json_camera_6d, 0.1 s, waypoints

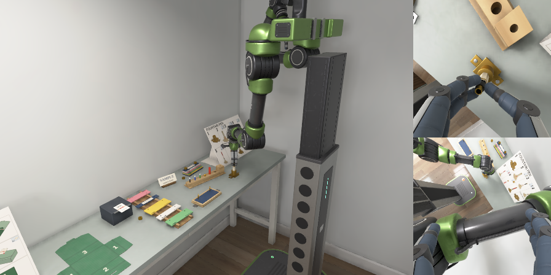R 402 -518 1638, -10 93 35, -39 -36 85, 126, tips 0 -75 146, 12 74 147, -12 74 147. L 177 164 1885, 2 98 18, 3 -18 98, 5, tips 0 12 145, 12 -10 147, -12 -11 147. Base. Camera 1723, -3 -94 -35
{"right": {"position": [0.402, -0.518, 1.638], "rotation": [-0.916, 0.052, -0.397, -0.388, -0.358, 0.849], "gripper": 0.126, "thumb": [0.000, -0.075, 0.146], "index": [0.012, 0.074, 0.147], "middle": [-0.012, 0.074, 0.147]}, "left": {"position": [0.177, 0.164, 1.885], "rotation": [-0.999, 0.016, 0.036, 0.033, -0.176, 0.984], "gripper": 0.005, "thumb": [0.000, 0.012, 0.145], "index": [0.012, -0.010, 0.147], "middle": [-0.012, -0.011, 0.147]}, "base": [0.000, 0.000, 0.000]}

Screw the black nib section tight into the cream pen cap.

{"right": {"position": [0.401, -0.518, 1.638], "rotation": [-0.916, 0.053, -0.397, -0.388, -0.359, 0.849], "gripper": 0.126, "thumb": [0.000, -0.075, 0.146], "index": [0.012, 0.074, 0.147], "middle": [-0.012, 0.074, 0.147]}, "left": {"position": [0.179, 0.164, 1.885], "rotation": [-0.879, -0.142, 0.456, 0.474, -0.145, 0.869], "gripper": 0.001, "thumb": [0.000, 0.012, 0.145], "index": [0.012, -0.008, 0.147], "middle": [-0.012, -0.008, 0.146]}, "base": [0.000, 0.000, 0.000]}
